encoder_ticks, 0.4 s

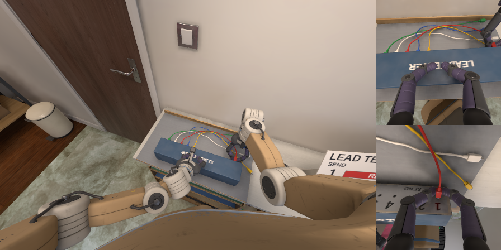R joints 18 0 5 69 23 -106 92, 332 -295 59, -28 16 -95, -50 -87 0, 5, tips 0 -10 145, 0 12 145. L joints 30 -1 -94 76 19 -52 140, 357 -104 107, 60 -40 -69, -54 -84 2, 8, tips 0 14 144, 0 -11 144. Torso joints 657. Base. Camera 85 -16 738, 58 -12 -81, -20 -98 0
2255,2047,2107,2838,2306,844,3099,5,0,-10,145,0,12,145,2391,2034,982,2916,2269,1454,3638,8,0,14,144,0,-11,144,657,0,0,2048

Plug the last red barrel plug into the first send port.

2252,2047,2107,2842,2306,842,3098,0,0,14,132,0,-22,125,2391,2034,984,2917,2269,1451,3637,29,0,25,148,0,-22,148,657,0,0,2048
